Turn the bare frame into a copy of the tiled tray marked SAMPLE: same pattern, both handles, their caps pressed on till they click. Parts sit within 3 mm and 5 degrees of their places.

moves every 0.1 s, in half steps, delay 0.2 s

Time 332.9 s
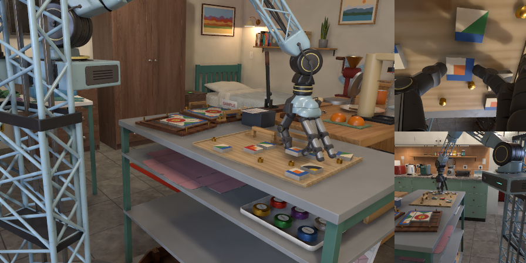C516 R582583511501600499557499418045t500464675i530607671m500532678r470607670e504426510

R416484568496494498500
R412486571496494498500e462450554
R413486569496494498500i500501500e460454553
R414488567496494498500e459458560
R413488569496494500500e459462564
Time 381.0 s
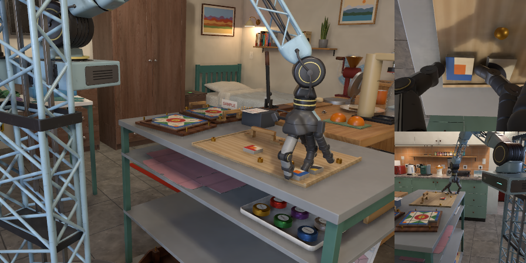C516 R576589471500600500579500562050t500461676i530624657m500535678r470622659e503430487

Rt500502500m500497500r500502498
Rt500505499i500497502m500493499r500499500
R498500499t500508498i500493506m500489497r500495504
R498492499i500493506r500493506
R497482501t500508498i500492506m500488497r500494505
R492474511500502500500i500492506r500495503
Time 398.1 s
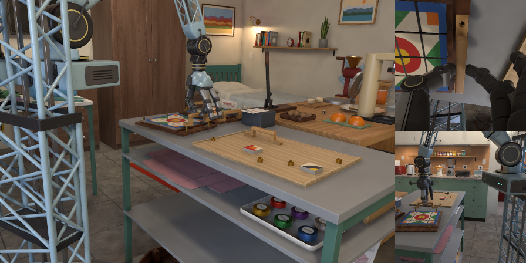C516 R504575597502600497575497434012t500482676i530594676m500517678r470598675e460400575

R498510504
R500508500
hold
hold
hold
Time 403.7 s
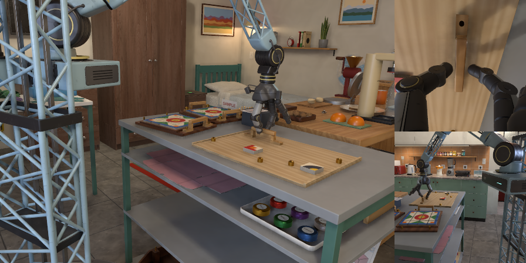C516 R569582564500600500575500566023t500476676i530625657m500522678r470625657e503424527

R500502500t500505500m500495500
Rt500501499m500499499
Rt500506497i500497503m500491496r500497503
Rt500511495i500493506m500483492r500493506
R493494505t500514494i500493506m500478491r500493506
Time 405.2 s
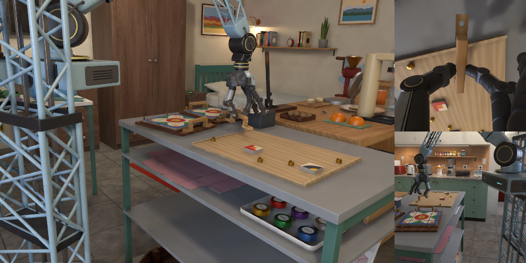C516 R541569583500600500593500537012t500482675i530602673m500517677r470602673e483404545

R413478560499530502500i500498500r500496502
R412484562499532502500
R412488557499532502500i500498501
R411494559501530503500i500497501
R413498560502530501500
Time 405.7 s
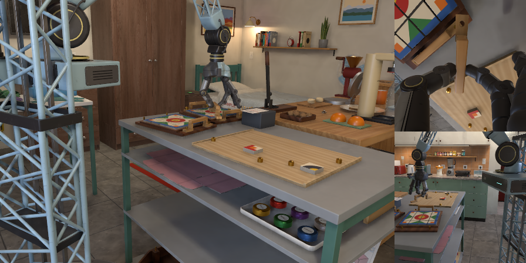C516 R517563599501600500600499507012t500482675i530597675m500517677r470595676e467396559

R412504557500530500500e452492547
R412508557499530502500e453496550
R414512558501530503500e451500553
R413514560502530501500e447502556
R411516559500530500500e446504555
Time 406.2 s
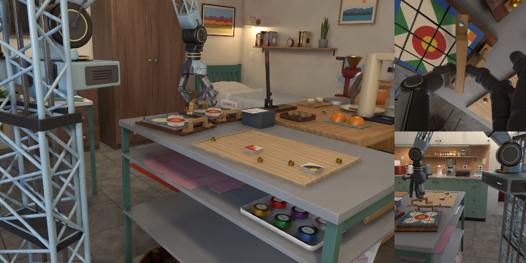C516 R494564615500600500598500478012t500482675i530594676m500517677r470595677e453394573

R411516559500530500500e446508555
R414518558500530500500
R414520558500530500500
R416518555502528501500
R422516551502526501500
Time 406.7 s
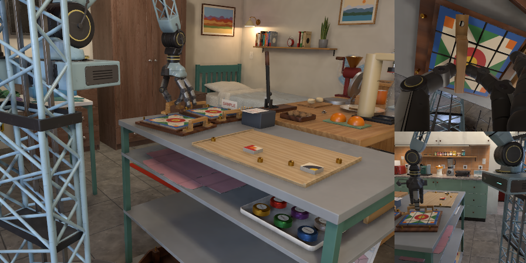C516 R470568631500600500587500451012t500482675i530594676m500517677r470595677e437397589

R440514540500522500500
R457512529500514500500
R475508516502508501500
R491502504
hold
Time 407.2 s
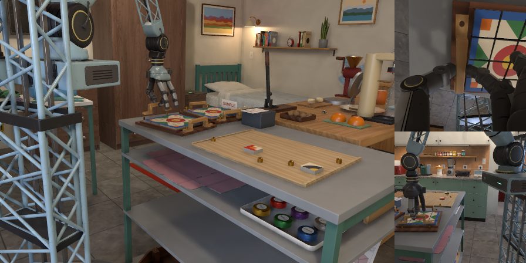C516 R453573642500600500576500435012t500482675i530594676m500517677r470595677e426400597

R500500500500500500500
hold
hold
R498504499495500497500
R496508498491500495500
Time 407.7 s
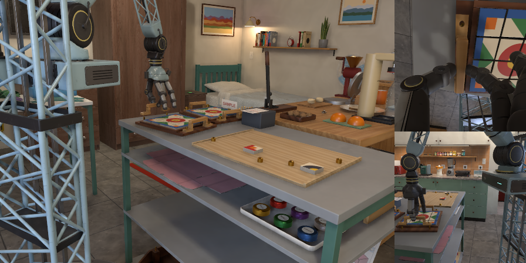C516 R453573643500600500575500434012t500482675i530594676m500517677r470595677e426400597

R494510499
R500510500
R503510499
R500512500
R497510501499500497500
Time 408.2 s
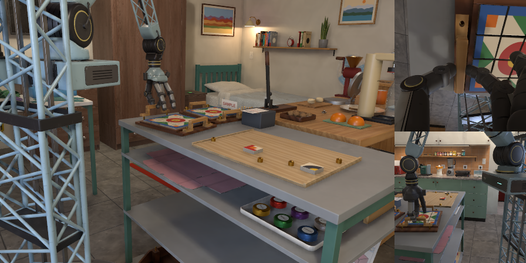C516 R453575642502600496575496434012t500482675i530594676m500517677r470595677e422402601

R500506500
R500502500500500500500
hold
hold
R500506500
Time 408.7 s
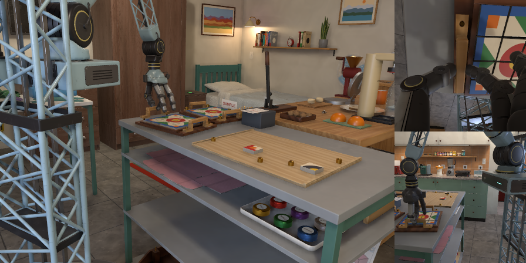C516 R452577642503600496575495434012t500482675i530594676m500517677r470595677e422403603

R500512500
R500514500
R500512500t500510496m500485494
Rt500503499m500495498
R500504500t500499500m500501500
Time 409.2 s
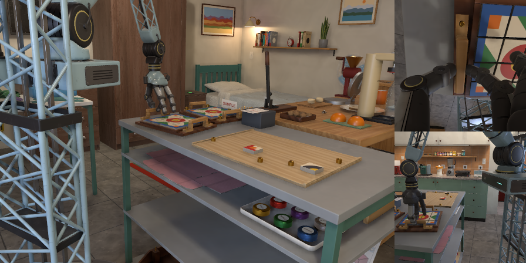C516 R452579642503600496575495434012t500482675i530594676m500517677r470595677e423405604

hold
Rt500499500
Rt500499500m500500499
R501500498t500497500m500502500
Rt500495500m500504500
hold
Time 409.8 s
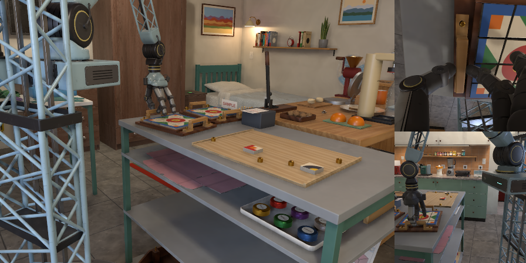C516 R452580642503600496575495434017t500480676i530594676m500520677r470595677e423405605

R500498500i500509496m500502500r500509496
R500490500t500498500i500519490m500501500r500517491
R500482500i500520489r500517490
R505474496t500499500i500518488r500514491
R511470488t500499500i500513490r500512491
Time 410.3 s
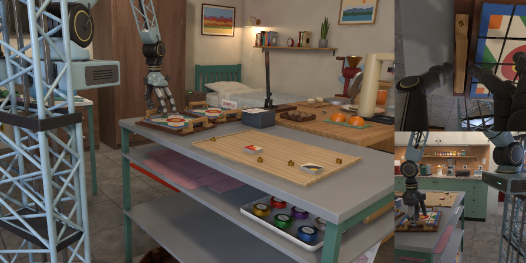C516 R452579642503600496575495434025t500475676i530606670m500523678r470606671e422404603

R527472467i500509492r500511491
R544476449500498500500i500506495r500506495e536474458
R558480431r500505496
R567482422502496501500r500505496
R570488417r500504496
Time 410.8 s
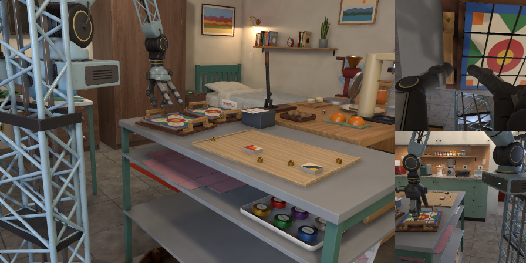C516 R459572634503600496576495435026t500474676i530624658m500523678r470620662e428397594

R573492415500498500500
R572496414499498502500
R572496414500496500500
R573498415500496500500
R572500414
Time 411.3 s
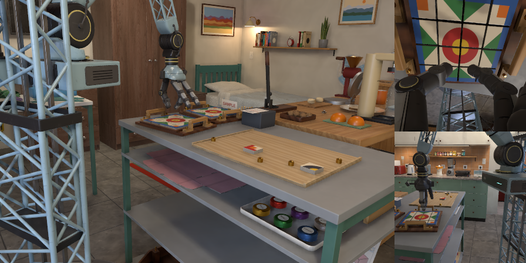C516 R478569611502600497577497437026t500474676i530624657m500523678r470624657e444393579

R572502416500498500500
R572502416500496500500
R572504414
R572506414498498499500e555506441
R572506414500498500500e556508439
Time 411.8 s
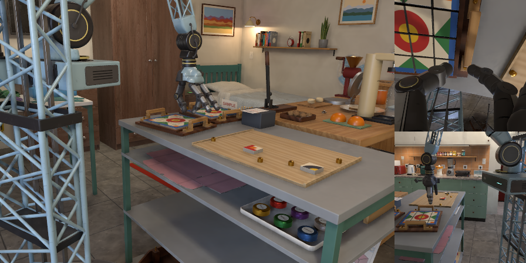C516 R498570588501600498580498440026t500474676i530624657m500523678r470624657e459393564

R573506415500496500500e551510439
R571508415
R571510415500498500500
R571510415500498500500
R573508415501496498500
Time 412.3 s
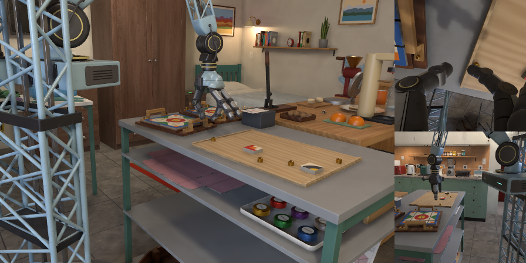C516 R517572564501600498581498442026t500474676i530624657m500523678r470624657e474397547

R572510414
R572510414500498500500
R572510416500498500500
R572512416500496500500e538526434
R571512415e536528433
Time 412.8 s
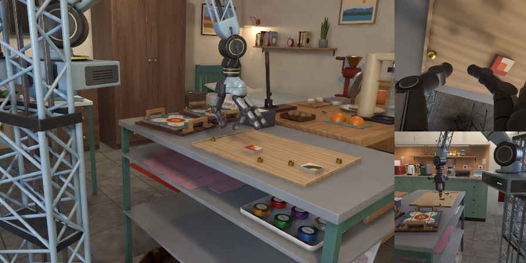C516 R537575541501600499583499444026t500474676i530624657m500523678r470624657e485403530

R572512414501498498500
R572512416501498498500
R571512415500496500500
R572512414
R572512414
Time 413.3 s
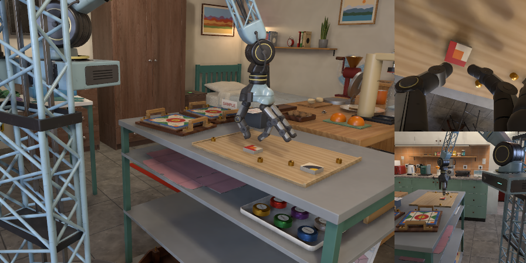C516 R556578518500600500585500447026t500474676i530624657m500523678r470624657e494412512

R566512420501498498500
R559512429501496498500
R546510445e515532463
R531508464498498499500e511524476
R515504481
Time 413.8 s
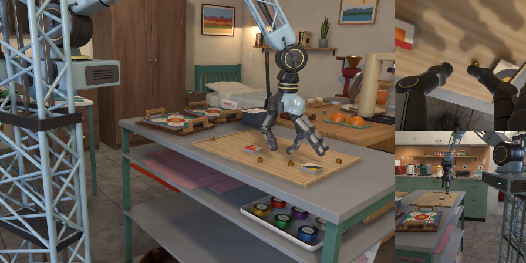C516 R574582496500600501586501449026t500474676i530624657m500523678r470624657e501423499

hold
hold
R499500502
hold
R502508501
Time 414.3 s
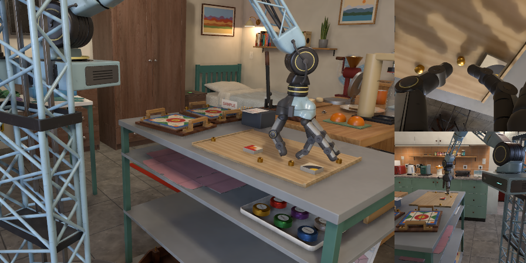C516 R577582493500600500586500450026t500474676i530624657m500523678r470624657e501424497

R504520502
R505528503
R504528502
R500520500
R497510501
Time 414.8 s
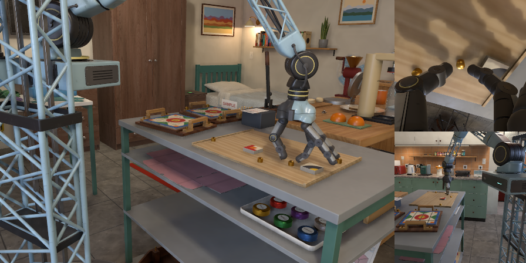C516 R578587493500600500586500450026t500474676i530624657m500523678r470624657e504428497

hold
Rt500502500m500498500
R500502500t500504500m500496500
hold
Rt500504500m500496500
Rt500504500m500496500
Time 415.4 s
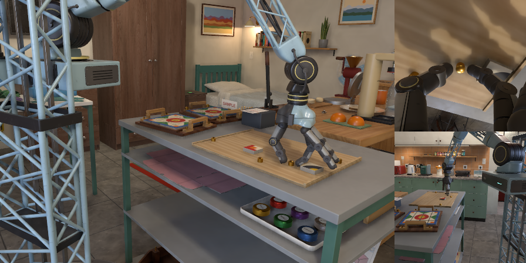C516 R577589493500600500586500450022t500476675i530624657m500521678r470624657e504429497

Rt500504500m500496500
Rt500504500m500496500
Rt500499500m500499500
Rt500502499i500499501m500496498r500498502
Rt500504498i500494505m500493497r500493506
Rt500504499i500492507
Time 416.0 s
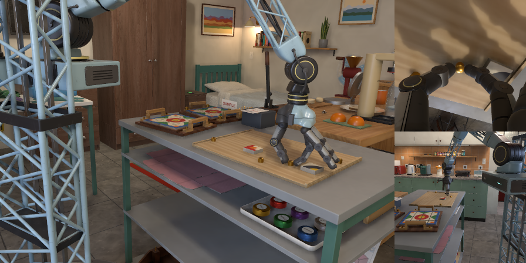C516 R577589493500600500586500450015t500479676i530624657m500517678r470624657e504429497

Rt500504499i500492506r500492506
R500502500i500492506r500492506
Ri500493505r500492506
Ri500492505r500492505
Ri500492505r500492505
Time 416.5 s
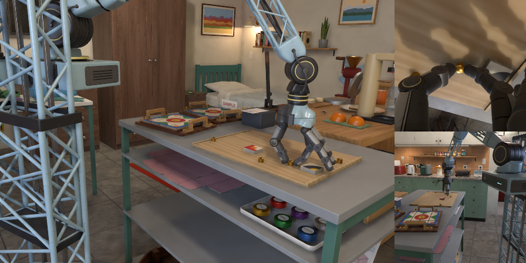C516 R578589493500600500586500450014t500479675i530614666m500516677r470614665e504429497

R500498500r500492505
R499490502i500494504r500492504
R496484503
R492478507
R480476521500502500500
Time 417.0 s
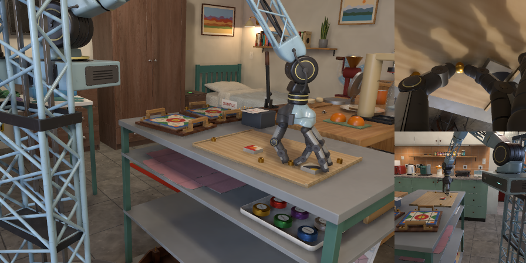C516 R578588494500600500586500450014t500479675i530604672m500516677r470602673e503428498

R464476537500504500500
R446476555500504500500
R434476567500504500500
R428480575
R426482578499504502500e469456545
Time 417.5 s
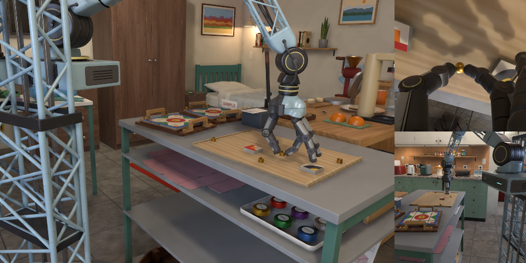C516 R568581503500600500585500447014t500479675i530602673m500516677r470600673e497417506

R427484576499504502500e469458545
R426484574502504501500e469462549
R425488576502504501500e470466552
R425490576501506503500e470470552
R427492576e469472554
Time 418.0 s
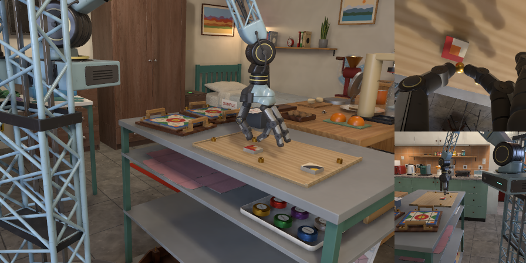C516 R548577524501600500583499444014t500479675i530602673m500516677r470600673e489406519

R427492576500504500500e468474555
R426494578500504500500
R427496576501504503500
R425500576501504503500
R427500576500504500500
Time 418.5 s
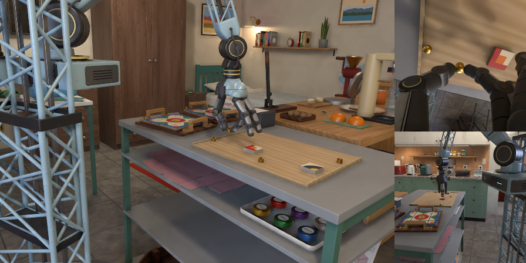C516 R528575545501600500581499441014t500479675i530602673m500516677r470600673e480399535

R425502576500504500500
R425504576501504503500
R428506575501504503500
R428508575502506501500
R430510571
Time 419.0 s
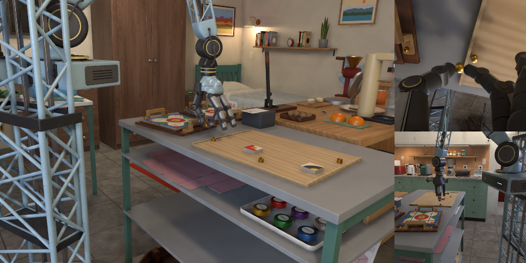C516 R509575565500600500578500437014t500479675i530602673m500516677r470600673e471396552

R438512564500504500500
R454512548
R471512532
R485506515
hold
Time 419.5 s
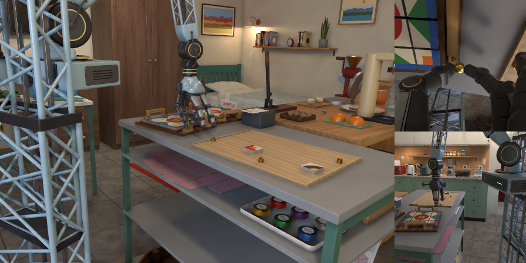C516 R493578582500600500576499435014t500479675i530602673m500516677r470600673e464397566

R500500500
hold
hold
R502504501
R504508502
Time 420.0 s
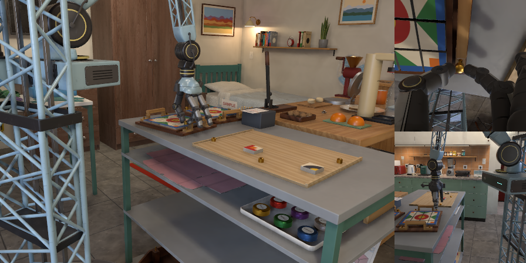C516 R492579583500600500576500435014t500479675i530602673m500516677r470600673e464398567

R504510502
R502510501
R500510500
R498510499
R500508500
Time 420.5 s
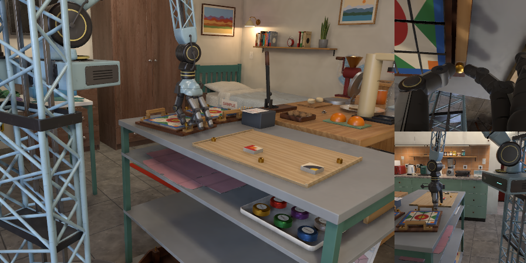C516 R492581583500600500576500435014t500479675i530602673m500516677r470600673e466400568

R500504500
R500502500
hold
Rt500504499i500501499m500495499
hold
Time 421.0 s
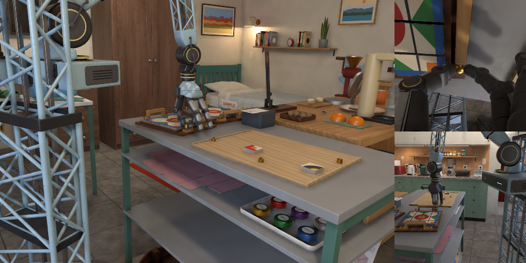C516 R492583583500600500576500435014t500479675i530602673m500516677r470600673e467401568

hold
Rt500505498i500498500
R500502500t500504499i500498501
Rt500501500i500499500m500498500
R500502500t500499500i500502500m500500499
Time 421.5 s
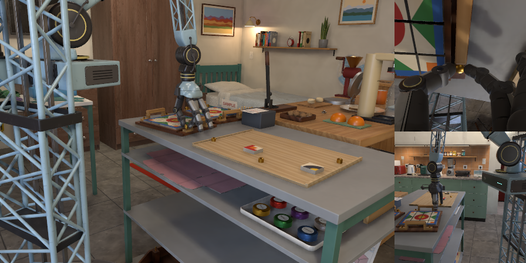C516 R492583583500600500576500435014t500480675i530601673m500517678r470600673e467401568

Rm500501500
Rt500499500i500501500
Rt500498500m500501500
Rt500497500m500503500
Ri500501499r500502499
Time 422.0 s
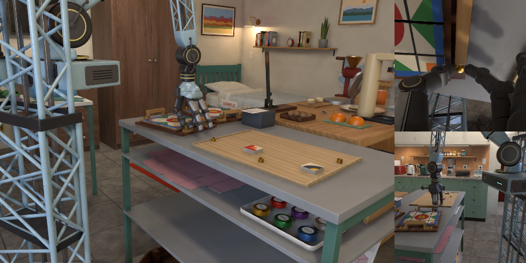C516 R492583583500600500576500435016t500479676i530603673m500518678r470600673e467401569

Ri500511492m500503500r500512493
Ri500514491m500502500r500515491
R500498500i500516489r500515491
R501490498i500512491m500501500r500511492
R503480495i500508493r500510493
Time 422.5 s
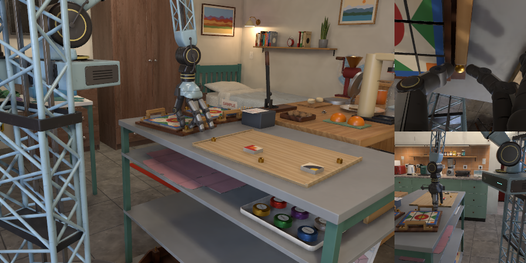C516 R492583583500600500576500435022t500476676i530614666m500521678r470611667e467401568

R510478490r500508494
R517482486i500503497
R519490485
R517500486
R512508491
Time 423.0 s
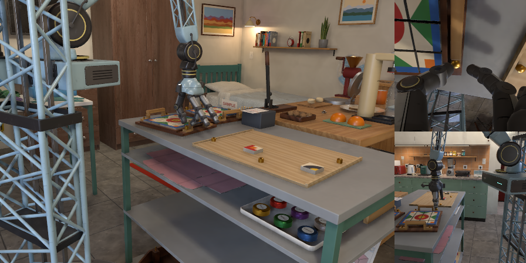C516 R495579581500600500576500435023t500476676i530624658m500522678r470624658e466398564

R505512496
R500516500
R499518502
R500528500
R501536498t500497502
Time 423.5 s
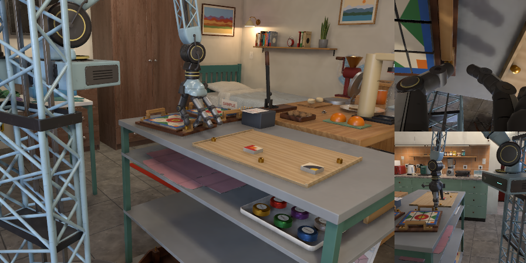C516 R496581579500600500576500435021t500477675i530624657m500522678r470624657e469400564

R504534497
Rt500495505
R504532497496502495500t500494505
Rt500493506
hold
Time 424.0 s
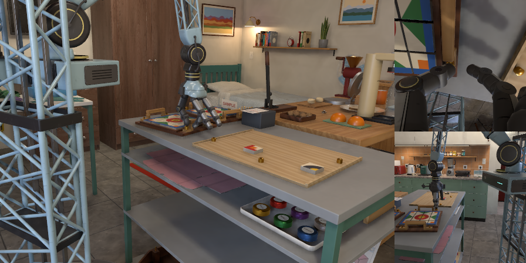C516 R496581580498600502576503435019t500479673i530624657m500522678r470624657e471400562

R504532497t500492507
R504518497t500491507
R504502497t500488506m500502500
R513488493496496495500t500488505e481490510
R524472486496492495500t500489503e481480492
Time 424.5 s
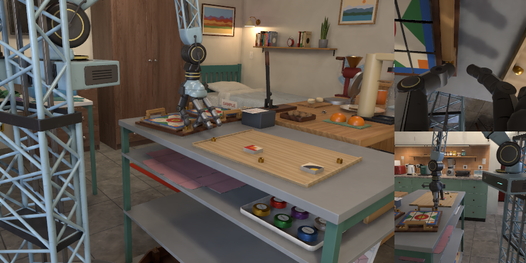C516 R497580579498600502575502434021t500477676i530624657m500522678r470624657e470399561

R546464470497488496500t500498499
R566468458499482497500t500504497
R583478452498476499500t500506496
R589484444498474499500t500505497
R590490442500474500500
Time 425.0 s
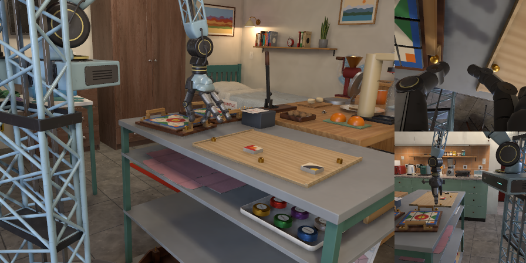C516 R508573572500600500583500444030t500470678i530624657m500524678r470624657e471396552

R593494441500474500500
R593498441500474500500
R592500443500474500500e543524437
R592502443499476497500e543528437
R592504443499474497500e541532440
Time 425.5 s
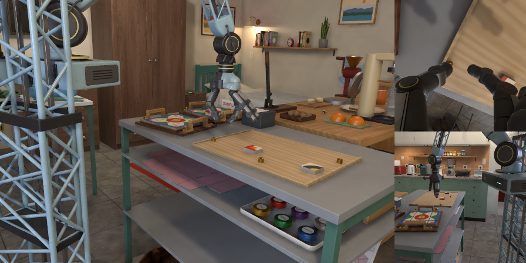C516 R533572556500600500594500466027t500474676i530624657m500524678r470624657e482401535

R592506443500474500500e541536445
R592508443500474500500
R592508443501474498500
R591508440501474498500
R590510442501476498500
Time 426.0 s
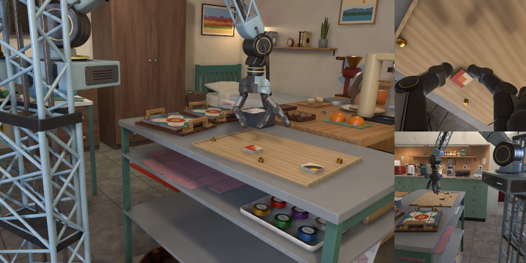C516 R558573541499600500600501491027t500474676i530624657m500524678r470624657e494411519

R592512443499476497500
R592512443499474497500
R592512443498474499500e536562449
R591514440500474500500e536568449
R592514443501474498500e534572457
